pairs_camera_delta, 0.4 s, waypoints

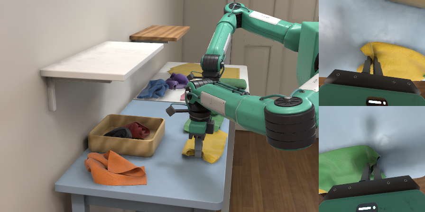R 205 29 1597, -4 97 23, 32 -21 92, 10. L 125 150 1218, 0 93 37, 25 -36 90, 9. Base. Camera 1328, 1 -95 -31

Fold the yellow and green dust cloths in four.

R: position x=+0 y=-5 z=-3 rotation rx=+0.0 ry=+0.0 rz=-0.1 grip=-5 | L: position x=+1 y=-5 z=-1 rotation rx=+0.0 ry=+0.0 rz=-0.2 grip=-1 | base forward=+0 left=+0 turn_left=+0.0
